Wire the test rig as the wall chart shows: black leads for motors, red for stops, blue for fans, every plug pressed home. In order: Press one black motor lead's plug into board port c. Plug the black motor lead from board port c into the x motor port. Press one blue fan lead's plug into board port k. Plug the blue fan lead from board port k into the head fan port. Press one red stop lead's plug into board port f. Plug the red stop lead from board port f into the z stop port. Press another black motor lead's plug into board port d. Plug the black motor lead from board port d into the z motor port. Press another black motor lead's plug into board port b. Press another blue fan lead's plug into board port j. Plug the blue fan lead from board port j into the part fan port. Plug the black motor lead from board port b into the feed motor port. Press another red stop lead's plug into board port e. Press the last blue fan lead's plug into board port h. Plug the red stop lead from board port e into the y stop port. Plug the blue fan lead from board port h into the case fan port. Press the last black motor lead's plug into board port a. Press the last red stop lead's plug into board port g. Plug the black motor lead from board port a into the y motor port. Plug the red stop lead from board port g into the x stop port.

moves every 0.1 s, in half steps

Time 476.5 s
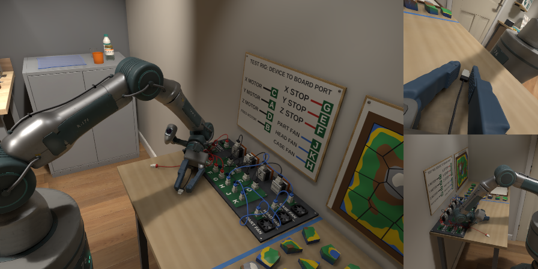C529 R486650420471540413404490527023e457556429

hold
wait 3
R499498498500500500477
hold
hold
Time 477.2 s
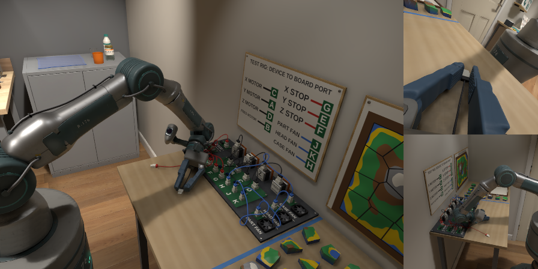C529 R486650420471540413404489527015e457557429

hold
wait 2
R499488496502502499500
R500476494504502499500
R507464491512506493500
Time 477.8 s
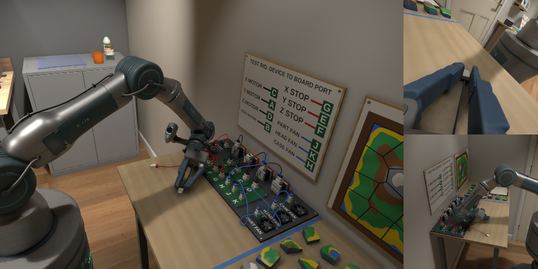C529 R486648420470541414405489528015e457554428

R515458490521510487500
R528456489530516479500
R536458493537518475500
R546462500539520474500
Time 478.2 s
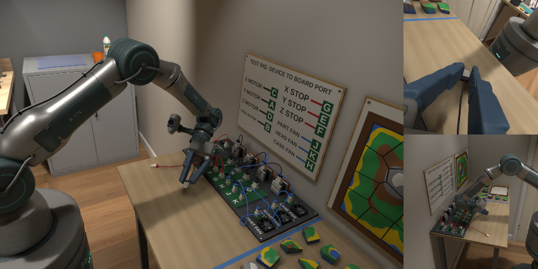C529 R491640418469561427407495535015e455540418

R550464508538520472500
R556468515539520470500
R560468521540518469500
R563470529538518468500
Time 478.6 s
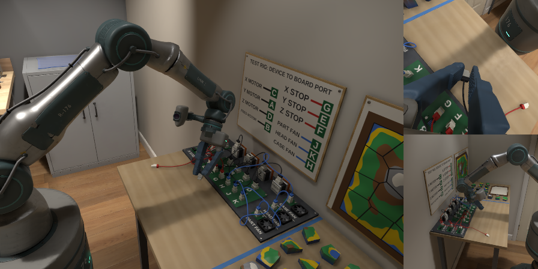C529 R503634421475584451412502548015e453528406

R567472537537518467500
R570474544538518467500
R573474549540518468500
R574476555539518470500
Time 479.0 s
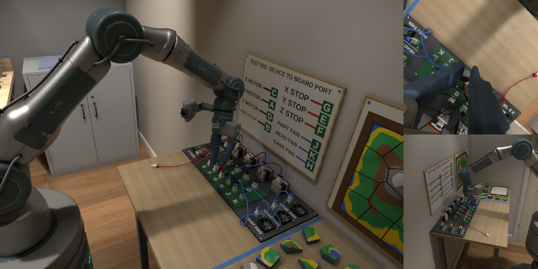C529 R517629430491597477421507560015e451522400

R578478560537518467500
R578482570539518468500
R576486575540518468500
R575494575539518471500
